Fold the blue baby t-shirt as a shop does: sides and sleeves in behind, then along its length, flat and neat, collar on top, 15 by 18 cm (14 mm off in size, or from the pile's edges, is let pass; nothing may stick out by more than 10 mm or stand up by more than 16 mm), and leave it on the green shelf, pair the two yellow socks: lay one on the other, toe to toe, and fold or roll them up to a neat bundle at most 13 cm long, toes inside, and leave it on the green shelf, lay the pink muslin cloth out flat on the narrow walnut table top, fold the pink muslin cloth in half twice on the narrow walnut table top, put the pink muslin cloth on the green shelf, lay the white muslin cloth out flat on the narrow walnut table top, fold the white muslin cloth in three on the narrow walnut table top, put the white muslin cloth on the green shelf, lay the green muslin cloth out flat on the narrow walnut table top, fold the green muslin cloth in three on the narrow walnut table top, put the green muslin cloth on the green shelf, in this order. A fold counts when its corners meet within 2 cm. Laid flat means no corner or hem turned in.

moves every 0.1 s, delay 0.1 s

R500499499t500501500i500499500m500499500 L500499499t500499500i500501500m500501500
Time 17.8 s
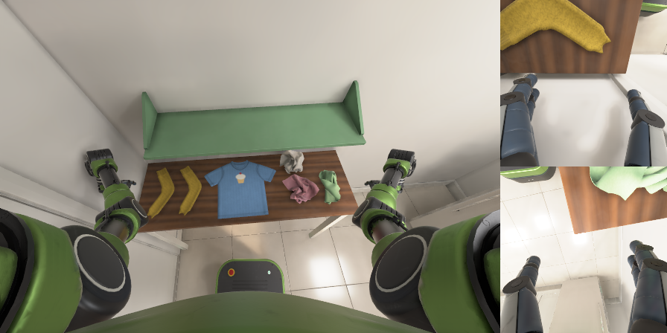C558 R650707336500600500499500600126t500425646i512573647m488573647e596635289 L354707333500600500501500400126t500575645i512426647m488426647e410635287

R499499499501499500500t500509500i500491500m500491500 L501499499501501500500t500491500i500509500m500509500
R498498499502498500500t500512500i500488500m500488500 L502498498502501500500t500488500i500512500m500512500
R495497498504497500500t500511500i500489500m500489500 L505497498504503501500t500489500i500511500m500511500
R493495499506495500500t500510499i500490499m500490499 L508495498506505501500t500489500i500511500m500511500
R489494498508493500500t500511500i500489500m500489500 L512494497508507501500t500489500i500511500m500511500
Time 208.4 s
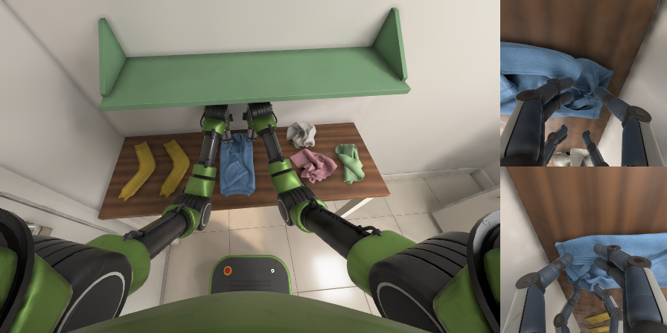C559 R500667399487599504505505400029t500476645i512522647m488522647e536635300 L474669397509599505488496599029t500524645i512478647m488478647e455640296

R493502512 L494497509
R495501509 L496498507
R497501506500500499500 L497499505
R498500504
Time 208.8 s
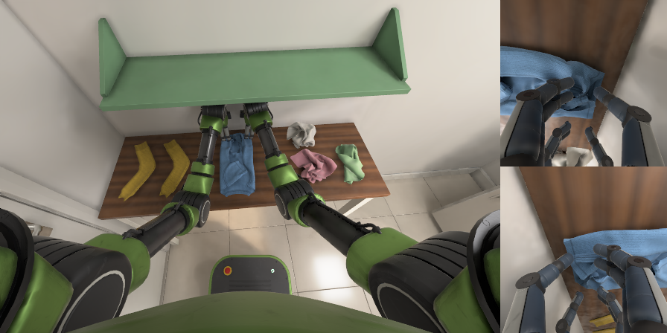C559 R498668402489599504504505400029t500476645i512522647m488522647e534632303 L472668400510599506488495599029t500524645i512478647m488478647e455639297

hold
hold
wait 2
R500500500 L500500500
R500501501 L501501502
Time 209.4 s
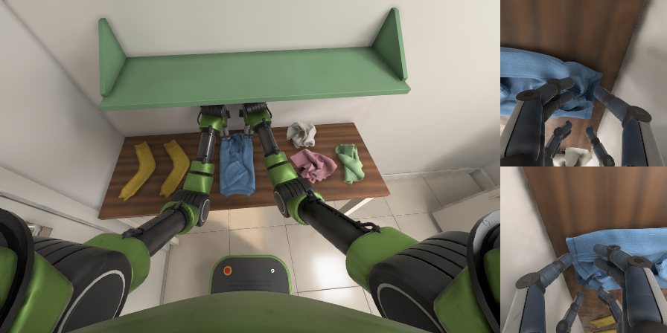C559 R497668403489599504505505400029t500476645i512522647m488522647e534632304 L472668401510599506488495599029t500524645i512478647m488478647e455639298

R500502503499500499500 L501502504499500500500
R500504505498500499500 L501504506498500500500
R500506506497500499500 L501506507497500500500
R500508507497500499500 L500507508497500501500
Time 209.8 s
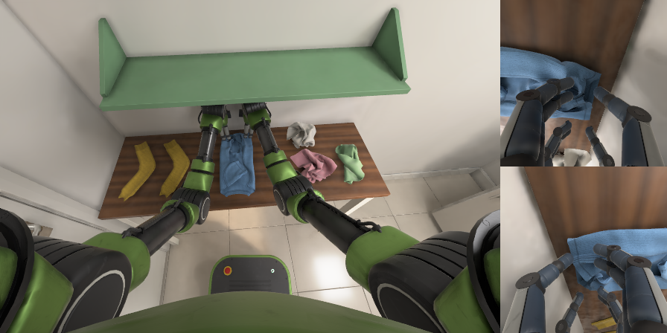C559 R497670405490599502505503400029t500476645i512522647m488522647e533630306 L472670402510599504488497599029t500524645i512478647m488478647e455638300

R500510505497500499500 L500510506497500501500
R500512503498500498500 L500512504497500501500
R500513501498500498500 L501513502497500501500
R500513500 L501513500
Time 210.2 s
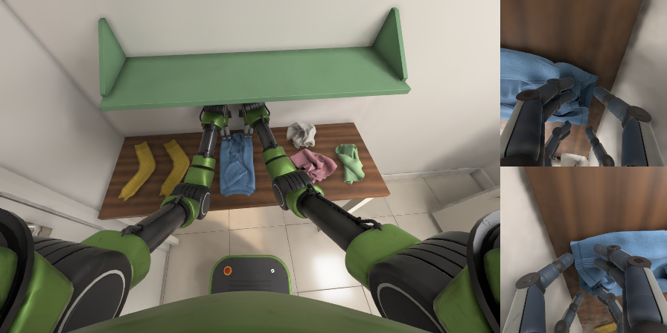C559 R497674406492600499505500400029t500476645i512522647m488522647e532627308 L472674404509600501488500599029t500524645i512478647m488478647e455635302

R500511500499500499500 L501512499499500501500
R500510499 L500511499499500501500
R500507500 L500508500
R500506499499500499500 L500506500
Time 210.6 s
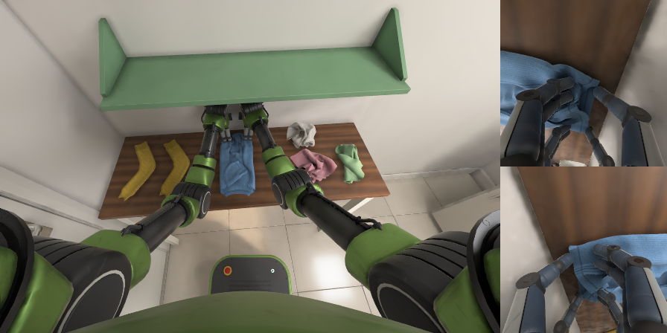C559 R497677406493600499505499400028t500477645i512522647m488522647e532627309 L472677404508600499488501599028t500523645i512478646m488478646e456635303

R500503500
hold
hold
hold
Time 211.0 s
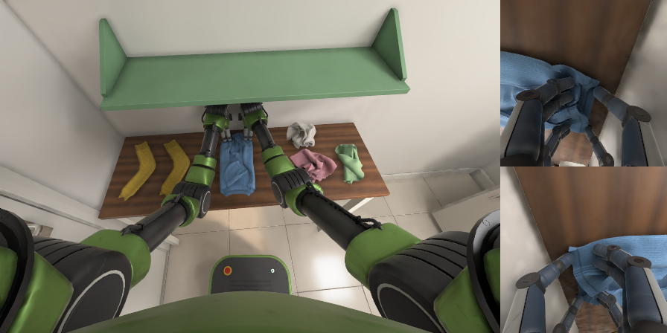C558 R495678408494600498504498400028t500477645i512522646m488522647e530626310 L470677406508600499489501599028t500523645i512478646m488478646e453635305

R501501498t500504500i500497500m500496500 L500504498t500496500i500503501m500503501
R501501497i500496500m500495500 L500504497t500495500i500504500m500504500
R501501496t500505500m500495500 L500504495i500504500
R500500495t500505500i500496500m500495500 L501504494500500501500t500495500i500505500m500504500
R500500495t500505500i500496500m500495500 L501503494t500495500m500504501
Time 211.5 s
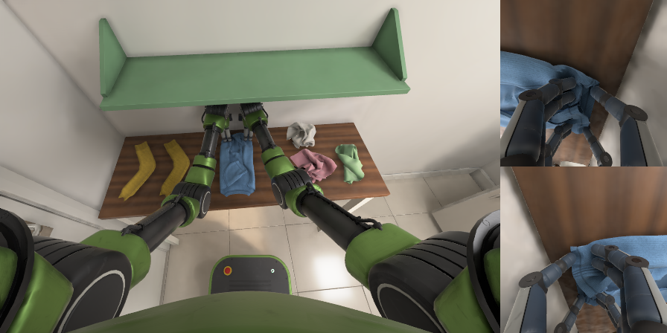C558 R497678406494600498505498400018t500482645i512517646m488517647e532627309 L472677404508600499488502599018t500517645i512483646m488482646e456636303

R500500495t500505500m500495500 L501503494t500495500i500504500
R501500495t500505500i500496501m500495500 L500503494t500495500i500504500m500503501
R501500494t500505500m500495500 L500503494t500495500i500504501m500504501
R500500494t500505500i500496501m500495500 L501503494t500495500i500503501m500503501
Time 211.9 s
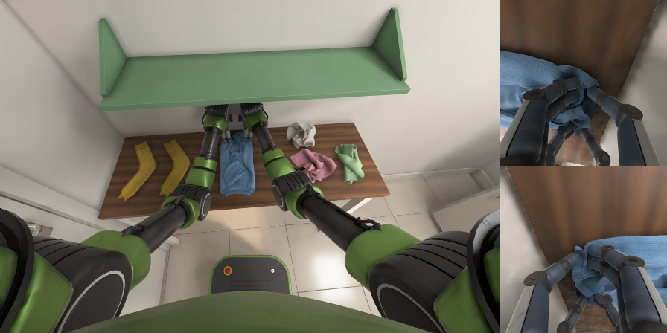C558 R497678404494600498505498400007t500488645i512512646m488512647e532628307 L472677402507600499488502599007t500512646i512488646m488487646e456637301

R500501495t500505500i500496500m500495500 L501503494t500495500i500503501m500503501
R500501496t500505500i500496500m500495500 Lt500495500i500504501m500503501
Rt500505500i500496501m500494500 Lt500495500i500504501m500503501
Rt500506500i500496501m500494500 Lt500494500i500504501m500503501
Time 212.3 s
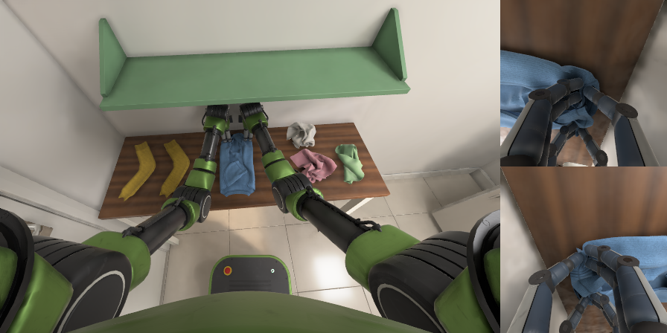C558 R497678403494600498505498400000t500491646i512509646m488508647e532629306 L472677401507600499488501599000t500508646i512492647m488491646e456637301

R500501499t500502499i500495500m500493499 Lt500493500i500506500m500504501
Ri500494500m500493499 Lt500498499i500507499m500505500
Ri500493499m500496498 Li500503499m500503500
Rt500508497i500496498m500494497 Lt500486493i500510495m500508496
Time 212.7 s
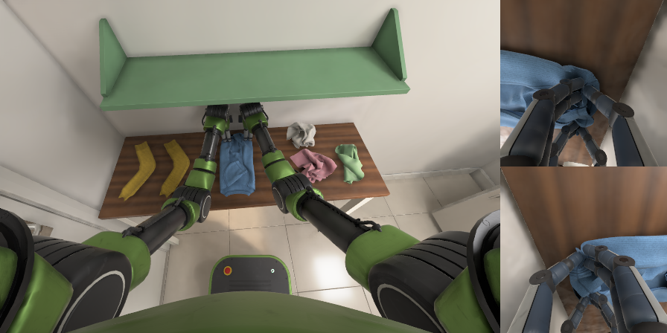C558 R495678404494600498504498400000t500489647i512505648m488505648e530629307 L471677403507600499489501599000t500509647i512494648m488492647e453637302

Rt500517493i500490495m500488494 L500505499t500477488i500516492m500514493
Rt500525487i500485491m500482490 Lt500471483i500520489m500519490
Rt500526485i500482490m500480489 Lt500473484i500520490
Lm500518491
R500500499
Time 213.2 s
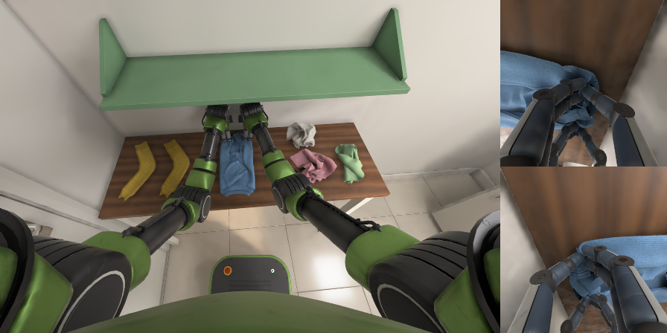C558 R497678403494600498505498400000t500492646i512505646m488505647e532629307 L472677402507600499488501599000t500506646i512494647m488493646e456637301

R501499498502500501500i500483491 L500502497501500500500
R501496497504500501500 L500499496503500500500
R501492496507500501500 L500495495506500500500
R501488494509500501500 L500490493509500500500
R500483493512500502500 L500485491513499500500
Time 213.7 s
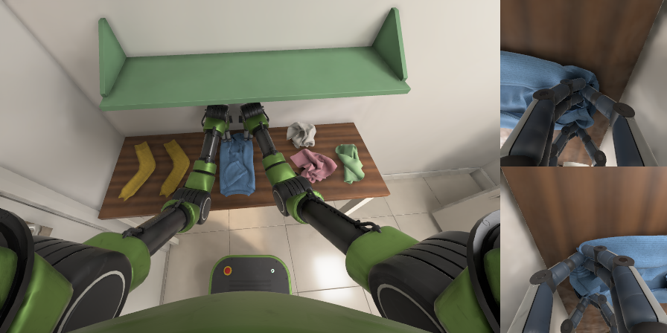C559 R497677403493600502505503400000t500492646i512505646m488505647e533633302 L472676401507600503488498599000t500506646i512494647m488493646e455640297

R501481491514500502500 L501482490514499500500
R501481491514500502500 L501481491514499500500
R501484492512501502500 L500483493512500501500
R501488495509501502500 L500487495509500501500
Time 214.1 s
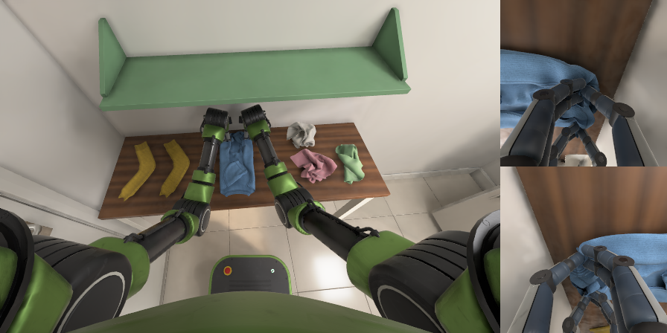C559 R498671400491598517504517402000t500492646i512505646m488505647e536639295 L473671398507598518487483598000t500506646i512494647m488493646e455644289

R501491496506500501500 L500491496507500500500
hold
R500497498502500500500
hold
